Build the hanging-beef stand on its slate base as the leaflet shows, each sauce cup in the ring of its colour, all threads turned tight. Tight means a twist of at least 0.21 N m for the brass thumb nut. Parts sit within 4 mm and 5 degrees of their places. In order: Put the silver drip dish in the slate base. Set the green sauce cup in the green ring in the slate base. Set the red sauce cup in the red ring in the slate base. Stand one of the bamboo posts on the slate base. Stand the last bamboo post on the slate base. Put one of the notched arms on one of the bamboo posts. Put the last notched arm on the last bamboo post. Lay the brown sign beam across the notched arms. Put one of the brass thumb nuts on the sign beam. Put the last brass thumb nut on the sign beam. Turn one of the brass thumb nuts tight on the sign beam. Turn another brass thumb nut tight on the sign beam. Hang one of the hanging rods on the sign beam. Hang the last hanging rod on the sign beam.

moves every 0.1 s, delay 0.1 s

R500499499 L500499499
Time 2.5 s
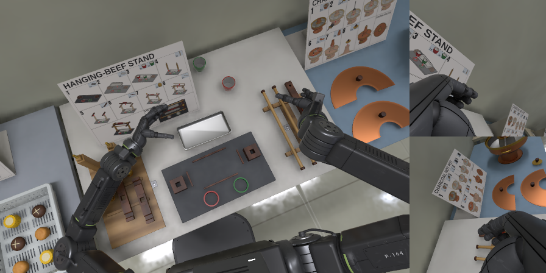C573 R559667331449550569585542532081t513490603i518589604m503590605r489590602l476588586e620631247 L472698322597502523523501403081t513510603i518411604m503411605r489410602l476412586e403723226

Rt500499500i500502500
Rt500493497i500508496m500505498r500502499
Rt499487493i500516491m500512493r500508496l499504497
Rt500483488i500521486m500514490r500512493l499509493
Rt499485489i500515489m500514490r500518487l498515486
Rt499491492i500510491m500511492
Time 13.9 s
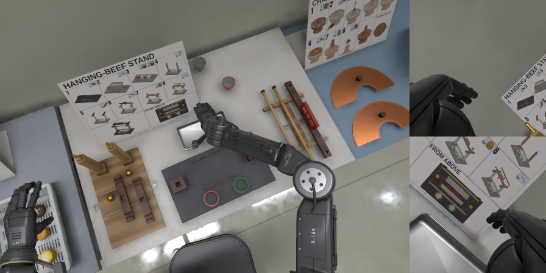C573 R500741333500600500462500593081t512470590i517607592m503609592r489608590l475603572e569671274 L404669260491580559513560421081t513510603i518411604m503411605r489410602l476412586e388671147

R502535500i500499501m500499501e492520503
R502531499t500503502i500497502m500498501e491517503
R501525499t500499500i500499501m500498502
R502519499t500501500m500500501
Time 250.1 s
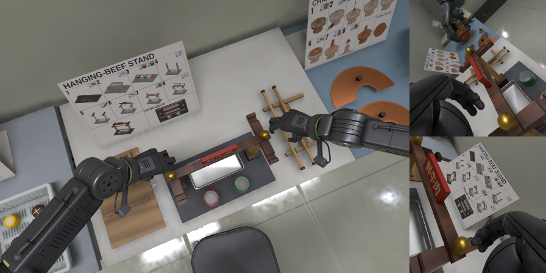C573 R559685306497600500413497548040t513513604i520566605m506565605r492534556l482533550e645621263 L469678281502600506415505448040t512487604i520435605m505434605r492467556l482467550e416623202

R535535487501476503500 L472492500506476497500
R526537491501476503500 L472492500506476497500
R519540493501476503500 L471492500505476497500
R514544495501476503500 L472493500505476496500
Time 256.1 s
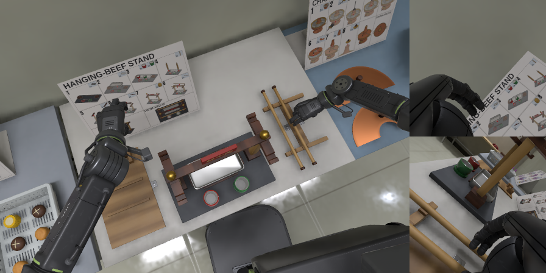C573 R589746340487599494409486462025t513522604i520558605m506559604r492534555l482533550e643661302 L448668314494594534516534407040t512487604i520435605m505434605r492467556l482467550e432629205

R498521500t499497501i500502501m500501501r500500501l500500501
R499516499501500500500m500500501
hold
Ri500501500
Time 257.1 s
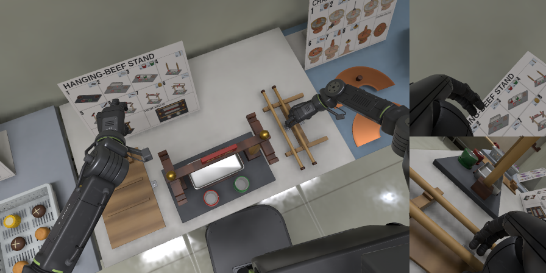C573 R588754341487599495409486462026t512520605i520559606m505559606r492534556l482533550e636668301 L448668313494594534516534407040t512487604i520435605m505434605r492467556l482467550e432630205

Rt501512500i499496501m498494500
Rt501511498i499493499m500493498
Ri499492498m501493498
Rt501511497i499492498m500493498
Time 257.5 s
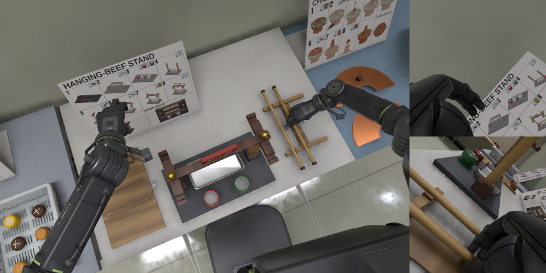C573 R588754341487599495409486462009t514531605i518552606m503552605r492534556l482533550e636668301 L448668313494594534516534407040t512487604i520435605m505434605r492467556l482467550e432630205

Rt501514495i499493498m500493498
Rt501517494
Rt501519493i499493498
Ri500493498
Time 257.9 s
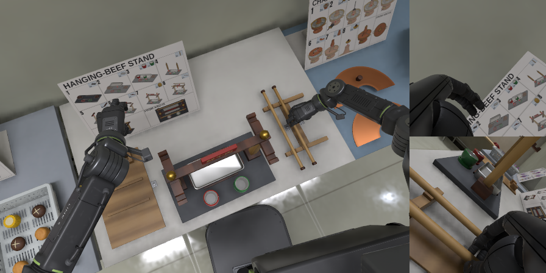C573 R588754341487599495409486462007t513532605i518551606m503551606r492534556l482533550e636668301 L448668313494594534516535407040t512487604i520435605m505434605r492467556l482467550e432630205

Rt500519493
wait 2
R500492499
R500484499
R499472498
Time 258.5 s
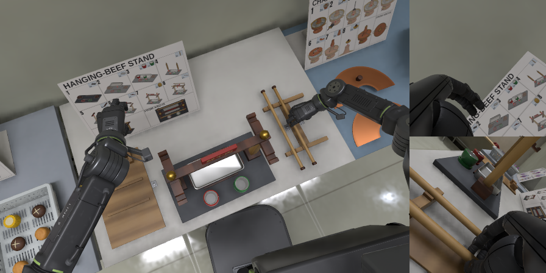C573 R589753341487599495409486462007t513533605i519552606m503552606r492534556l482533550e636668301 L448668313494594534516534407040t512487604i520435605m505434605r492467556l482467550e432630205

R498463498500501500500
R493455497500506500500e527470501
R488450494499511499500
R482444492499516498500
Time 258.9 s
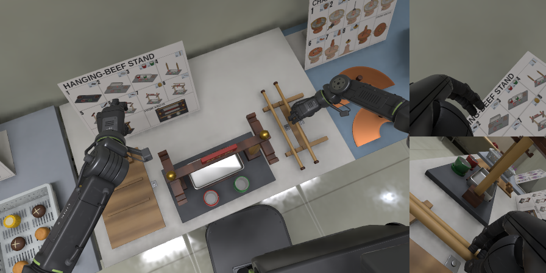C573 R587741341488599496407487465007t513533605i519552606m503552606r492534556l482533550e646658301 L448668313494594534516535407040t512487604i520435605m505434605r492467556l482467550e432630205

R477439490498519498500
R475436489498521498500e523458497
R474435489498521499500
R474435489499521499500
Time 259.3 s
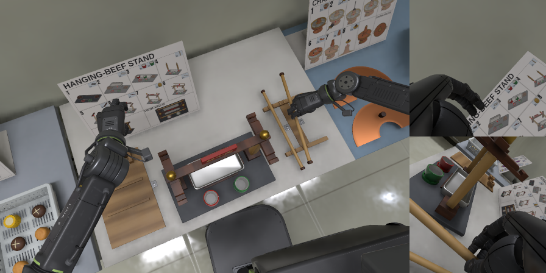C573 R580722338490599497402490485006t513533605i519552606m503552606r492534556l482533550e655644300 L448668313494594534516534407040t512487604i520435605m505434605r492467556l482467550e432630205

R473435489498522499500
R473435488498522498500e503454501 Le499500502
R472436488498522498500e497452503
R468441486498522498500e489451506
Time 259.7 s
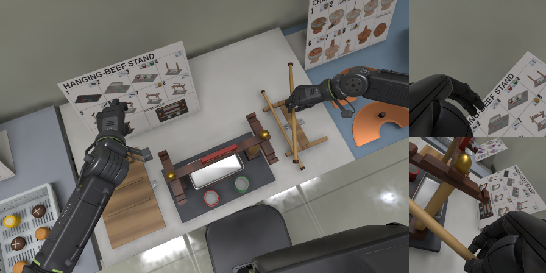C573 R572704335492600498401492507006t513533605i519552606m503552606r492534556l482533550e657634300 L448668313494594534516534407040t512487604i520435605m505434605r492467556l482467550e432630205

R462447485498523498500e479453510
R454457482498524498500
R447467480498524498500
R441480477499524498500
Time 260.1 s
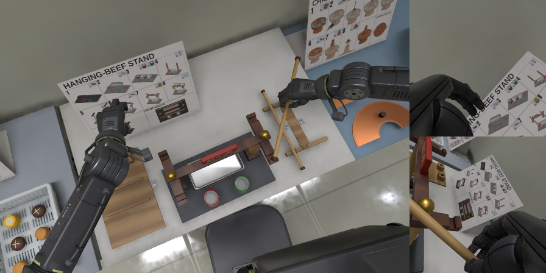C573 R559685330495600498406496534006t513533605i519553606m503552606r492534556l482533550e648616304 L448668313494594534516534407040t512487604i520435605m505434605r492467556l482467550e432629205

R436488477499523498500
R434494476499523498500
R434497476499522499500e425499521
R434498475499522499500e420499515
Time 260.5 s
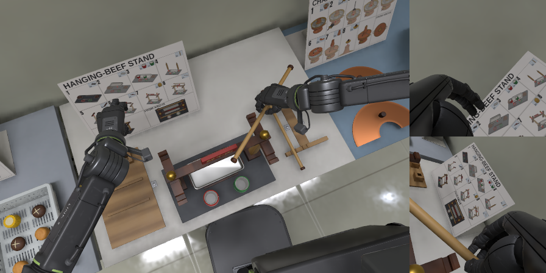C573 R541681324498600497416500554006t513533605i519553606m503552606r492534556l482533550e633613310 L448668313494594534516534407040t512487604i520435605m505434605r492467556l482467550e432629205

R435499475499522499500e417500508
R442501477499523498500
R450505480499523498500
R458510482500520498500
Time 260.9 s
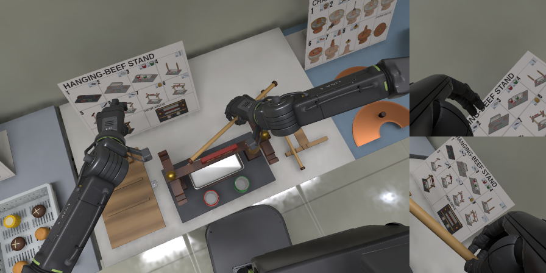C573 R520681316500600497432502573006t513533605i519553606m503552606r492534556l482533550e607612314 L448668313494594534516534407040t512487604i520435605m505434605r492467556l482467550e432630205

R464516485500517499500
R472523488500515499500
R481528491500513499500e462517492
R490528495500511499500e473517494
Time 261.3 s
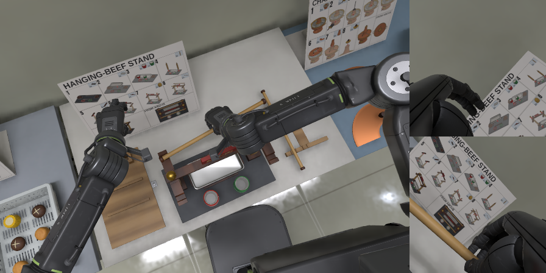C573 R507685311501600496449504586006t513533605i519553606m503552606r492534556l482533550e589616312 L448668313494594534516534407040t512487604i520435605m505434605r492467556l482467550e432630205

R496524497500508499500e483521497
R500516499500505500500
R501508499
hold
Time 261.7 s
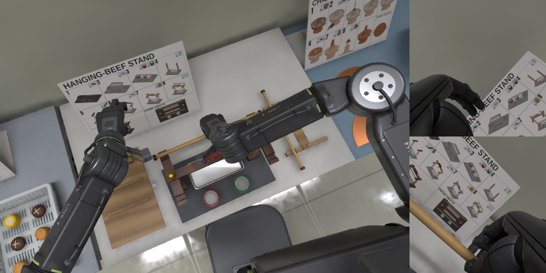C573 R504694310502600495458505591006t513533605i519553606m503552606r492534556l482533550e582622310 L448668313494594534516534407040t512487604i520435605m505434605r492467556l482467550e432629205

hold
hold
hold
hold
R502499499
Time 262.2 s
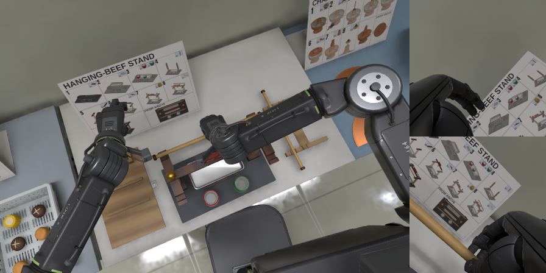C573 R504695310502600495459505591006t513533605i519553606m503552606r492534556l482533550e582623310 L448668313494594534516534407040t512487604i520435605m505434605r492467556l482467550e432629205

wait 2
R503500499
R503502499500499499500
R503504499
R503505499
R503506499
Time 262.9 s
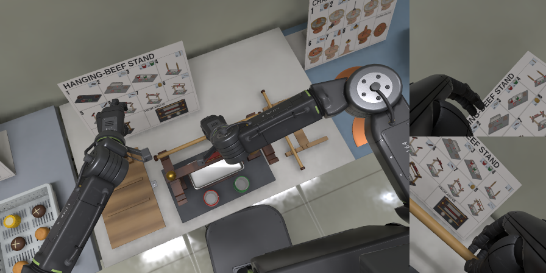C573 R505696310503600495458505591006t513533605i519553606m503552606r492534556l482533550e582624311 L448668313494594534516534407040t512487604i520435605m505434605r492467556l482467550e432629205

R502506499
R502506499
R501506499e498510500
R501506499e501511501
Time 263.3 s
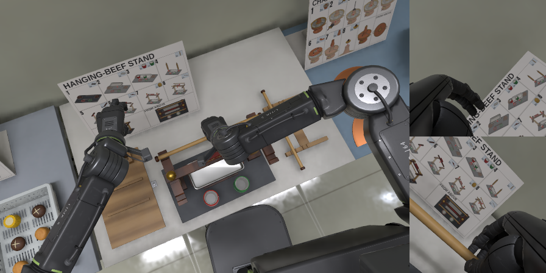C573 R505698310503600495458506591006t513533605i519553606m503552606r492534556l482533550e582625311 L448668313494594534516534407040t512487604i520435605m505434605r492467556l482467550e432629205

R502506499
R502506500
R502506500
R501506499
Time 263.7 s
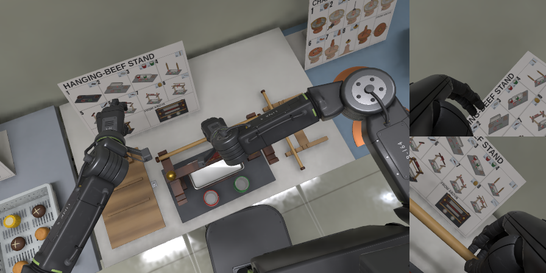C573 R505700310503600495458506591006t513533605i519553606m503552606r492534556l482533550e583628311 L448668313494594534516534407040t512487604i520435605m505434605r492467556l482467550e432630205

R501506499e498510500
R501505499e500510500
Re500508500
R502501499
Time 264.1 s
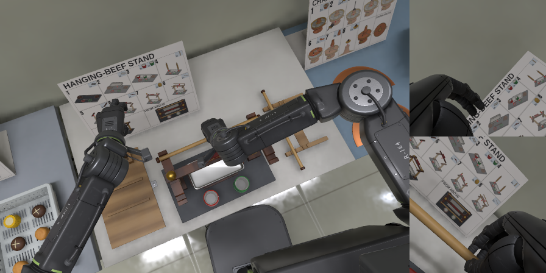C573 R505702310503600495458506591006t513533605i519553606m503553606r492534556l482533550e583631311 L448668313494594534516534407040t512487604i520435605m505434605r492467556l482467550e432630205

hold
hold
Rt497493500i500506500m500506500
Rt498491500i500505500m500505500
Rt499492499m500505499
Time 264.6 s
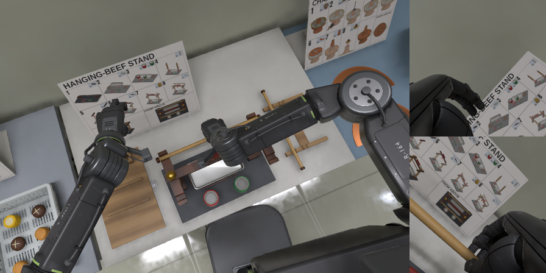C573 R505702310503600495458505591010t512532605i519555606m503555606r492534556l482533550e583631311 L448668313494594534516535407040t512487604i520435605m505434605r492467556l482467550e432629205

Rt499490500i500506500m500506500
Rt498490500i499504500m500504500
Rt497493500
Rm501500500
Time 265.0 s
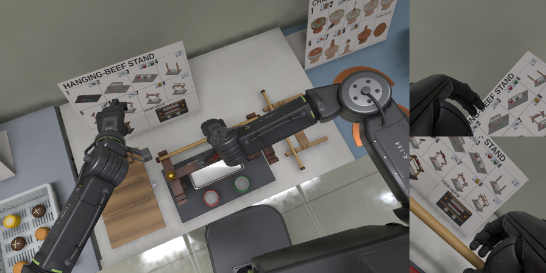C573 R505702310503600495458506591028t510520604i518561606m503561606r492534556l482533550e583631311 L448668313494594534516534407040t512487604i520435605m505434605r492467556l482467550e432629205

Ri500500499
hold
hold
Rm500500499
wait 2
R501492499
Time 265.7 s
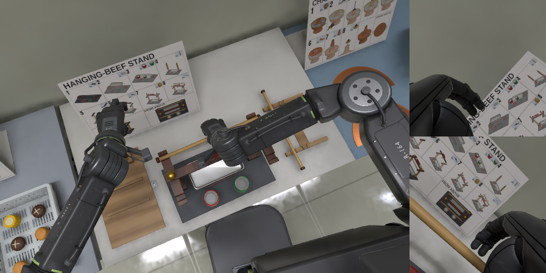C573 R505702310503600495458505591030t508518604i518561605m504561605r492534556l482533550e583631311 L448668313494594534516534407040t512487604i520435605m505434605r492467556l482467550e432629205

R501484499e498485499
R503472500e501471499
R506465501500499500500e506468500
R517464503500494500500e522469504
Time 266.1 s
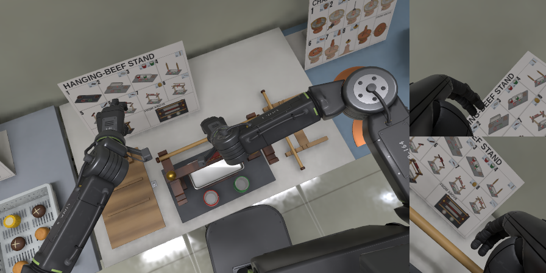C573 R505697310503600495458505591030t508518604i518561605m504561605r492534556l482533550e583627311 L448668313494594534516534407040t512487604i520435605m505434605r492467556l482467550e432629205

R530467505501488501500e540474508
R545473508501482502500e559478510
R555477509501479503500e572488509
R561481510501477503500e582494505
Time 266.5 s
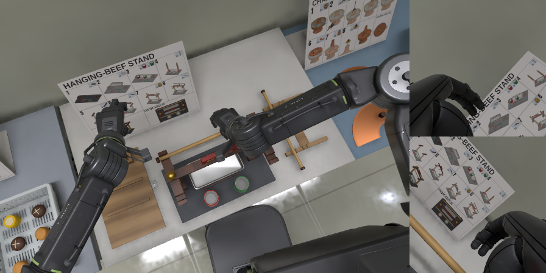C573 R514687312502600497446504584030t508518604i518561605m504561605r492534556l482533550e594618313 L448668313494594534516535407040t512487604i520435605m505434605r492467556l482467550e432630205

R563485510501476503500e585497498
R563489510501476503500e585498491
R562494510501476503500e582500484
R562498510500476503500e578500477
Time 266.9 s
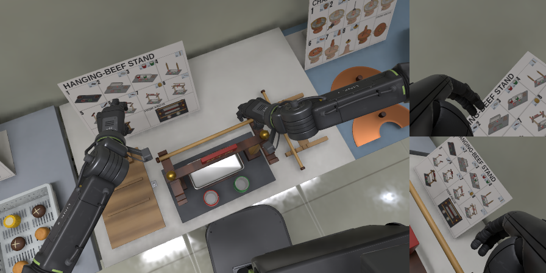C573 R536682317498600498424500565030t508518604i518561605m504561605r492534556l482533550e627615313 L448668313494594534516535407040t512487604i520435605m505434605r492467556l482467550e432629205

R562504510501476503500
R560512510501476503500
R556521509501476503500
R548529508501476503500
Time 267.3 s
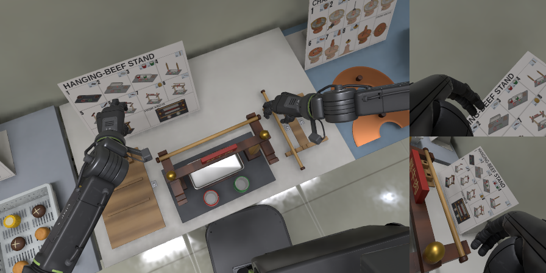C573 R556685320496600498409497542030t508518604i518561605m504561605r492534556l482533550e649617304 L448668313494594534516535407040t512487604i520435605m505434605r492467556l482467550e432630205

R539535507501477503500
R532542506501477503500
R528548505501477503500
R527553505502476503500
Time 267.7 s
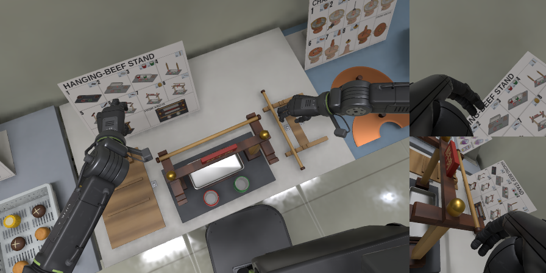C573 R566696322493600497402494520030t508518604i518561605m504561605r492534556l482533550e656622300 L448668313494594534516535407040t512487604i520435605m505434605r492467556l482467550e432630205

R527556504502476503500
R527557504502476503500
R526556503502477504500
R524552503502478504500
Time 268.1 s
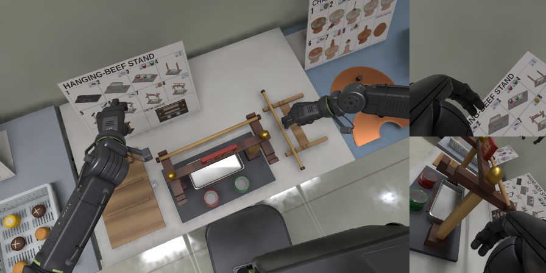C573 R575716324491599496401490490030t508518604i518561605m504561605r492534556l482533550e659640298 L448668313494594534516534407040t512487604i520435605m505434605r492467556l482467550e432630205

R521547502501480503500
R519541502501483503500e489527501
R516535502501485502500
R513528502502488502500
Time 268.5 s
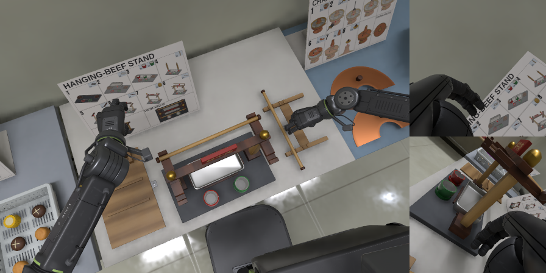C573 R582731325488599495406487470030t508518604i518561605m504561605r492534556l482533550e656650298 L448668313494594534516535407040t512487604i520435605m505434605r492467556l482467550e432629205

R510522501501491501500
R507514500501494500500
hold
hold
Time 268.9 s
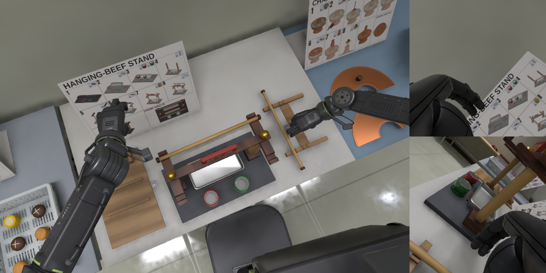C573 R584736326487599494409486462030t508518604i518561605m504561605r492534556l482533550e654654298 L448668313494594534516534407040t512487604i520435605m505434605r492467556l482467550e432629205

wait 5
R500499499
hold
hold
R496504505t504502500i502500500m502500500
R493510511t505507499i502498500m502498500r500500499l500500499
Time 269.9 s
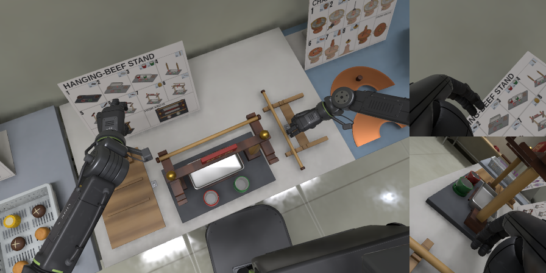C573 R584737326488599495409487462030t508518604i518561605m504561605r492534556l482533550e653654299 L448668313494594534516534407040t512487604i520435605m505434605r492467556l482467550e432629205

R488516518500500501500t504502500i502500500m501500500r500499500
R486520523t502506499i500497499m500497499r500500499
R485524522t500497500i500499500m500500501r500500501
R487527518
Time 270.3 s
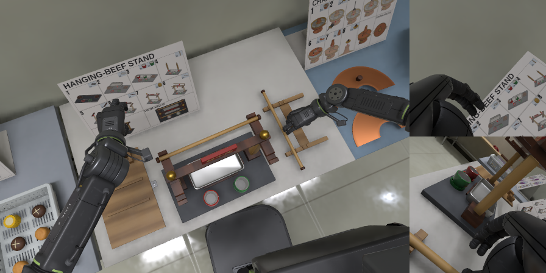C573 R581741331487599494409486462025t513522604i520560605m505560605r492533555l482533550e647658301 L448668313494594534516534407040t512487604i520435605m505434605r492467556l482467550e432629205

R491527511501501500500t500496501i500501501m500501501
R495525506e476517502
R498521502e482513501
R499516500
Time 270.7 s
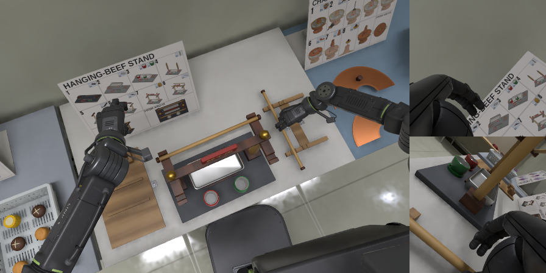C573 R577750336487599494409485462028t513520604i520560605m505560606r492534556l482533550e637665302 L448668313494594534516534407040t512487604i520435605m505434605r492467556l482467550e432629205

hold
hold
R500501499
hold
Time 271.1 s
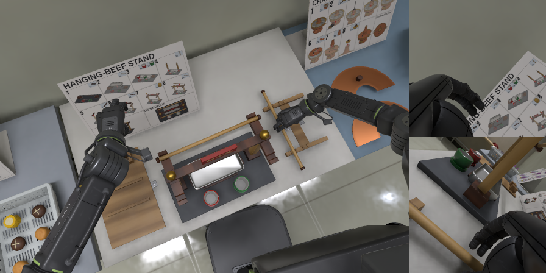C573 R577754336487599495408486462028t513519605i520560606m505560606r492534556l482533550e634667302 L448668313494594534516534407040t512487604i520435605m505434605r492467556l482467550e432629205

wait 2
Rt500509501i499496501m498495501
Rt501511500m498494500
Rt501512499i499495500m498493499
Rt502511498i499493499m500492498
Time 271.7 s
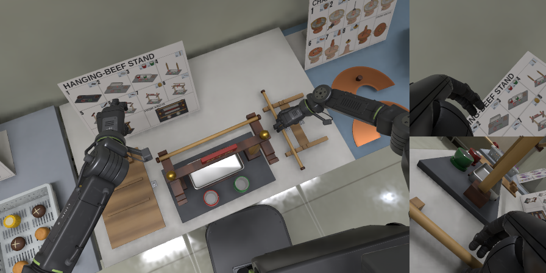C573 R576754336487599495408486462016t513527605i519557607m503555606r492534556l482533550e634667302 L448668313494594534516534407040t512487604i520435605m505434605r492467556l482467550e432629205

Rt501511498i499492499m500493498
Rt502516496i499493499m501493499
Rt501518494i499492498m500493498
Rt501519494i499491497
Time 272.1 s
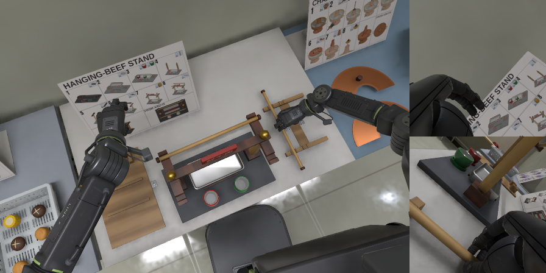C573 R577754336487599495408486462007t514531605i518551606m503551606r492534556l482533550e634667302 L448668313494594534516534407040t512487604i520435605m505434605r492467556l482467550e432629205

Rt500519493m500493497
hold
Rt500519493
Rt499520492
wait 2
R500492499
R500483499
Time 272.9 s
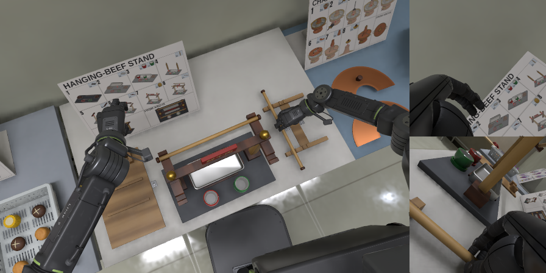C573 R577754336487599495408486462007t512531605i517551606m503551606r492534556l482533550e635667302 L448668313494594534516534407040t512487604i520435605m505434605r492467556l482467550e432629205

R500469499
R501459499500501500500
R501450499500507501500e529466502
R501444499500513502500
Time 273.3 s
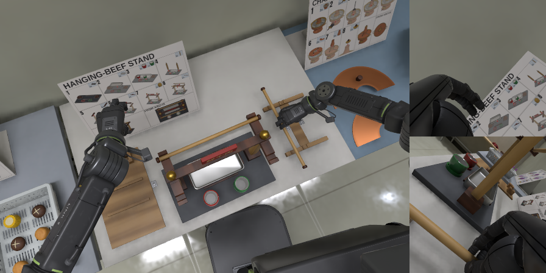C573 R576746336487599495408486462007t512532605i517551606m503551606r492534556l482533550e639662303 L448668313494594534516534407040t512487604i520435605m505434605r492467556l482467550e432629205

R501437499500518502500
R501431498500521503500
R501428498500523503500
R501426497501523503500e533456484
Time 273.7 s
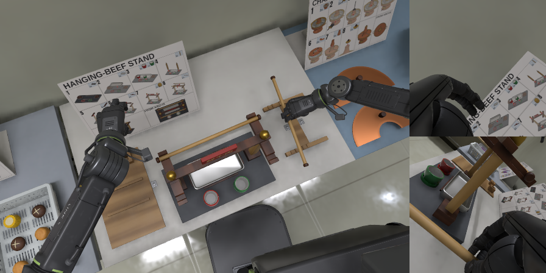C573 R577724336485599499403485482007t512532605i517551606m503552606r492534556l482533550e655646300 L448668313494594534516534407040t512487604i520435605m505434605r492467556l482467550e432630205

R501426498501523503500e528455484
R500426498500523503500e524456484
R496429499500523503500e517457485
R491432501500524503500
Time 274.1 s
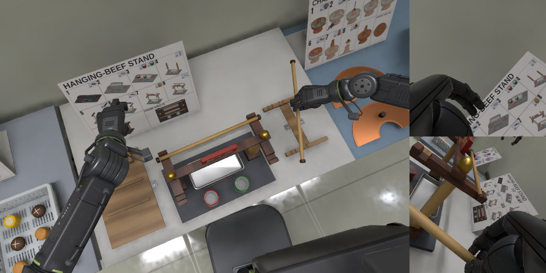C573 R577700336483598505402483507007t512532605i517551606m503552606r492534556l482533550e664631294 L448668313494594534516534407040t512487604i520435605m505434605r492467556l482467550e432630205

R481441504500525503500
R471452509500525503500e488469508
R458467514500525503500e474479521
R447479518501524503500e462493531
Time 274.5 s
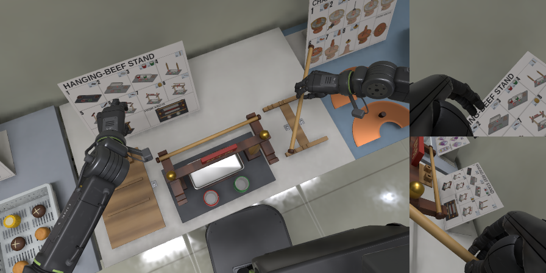C573 R570682339483598510408480534007t512532605i517551606m503552606r492534556l482533550e661620296 L448668313494594534516535407040t512487604i520435605m505434605r492467556l482467550e432630205

R438488522502524503500e452502537
R433494524502524504500e442511539
R431496525502525504500
R431498524502525504500
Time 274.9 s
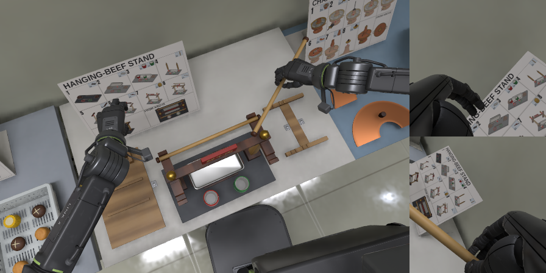C573 R554678345484598514418479553007t512532605i517551606m503552606r492534556l482533550e649620305 L448668313494594534516534407040t512487604i520435605m505434605r492467556l482467550e432630205

R431498524502524504500
R432499523502524503500e421514522
R436500522502522503500e421512515
R442501520502521503500e425510508
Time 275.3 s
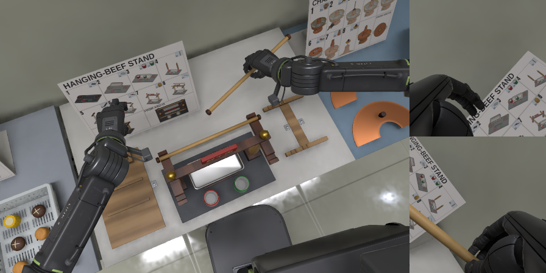C573 R531677353486597520436476573007t512532605i517551606m503552606r492534556l482533550e626625314 L448668313494594534516534407040t512487604i520435605m505434605r492467556l482467550e432630205

R450501517501518502500
R457500514501516502500
R466500511501513502500
R474501508501510501500
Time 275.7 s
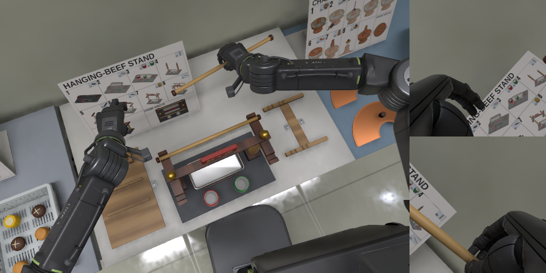C573 R512677360488596524455473585007t512532605i517551606m503552606r492534556l482533550e600627315 L448668313494594534516534407040t512487604i520435605m505434605r492467556l482467550e432630205

R485501505
R493501502
hold
hold
